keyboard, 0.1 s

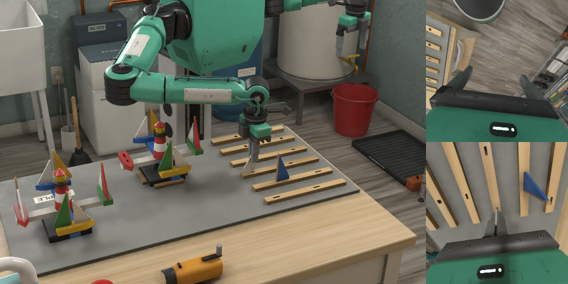R 126 920 1582, 0 100 0, 41 0 -91, 3. L 472 739 2001, 0 100 1, 78 -1 62, 110. Base. Camera 1833, 0 48 88, 100 -1 0

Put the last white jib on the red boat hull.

R> a8 r16 s1 q2 x3
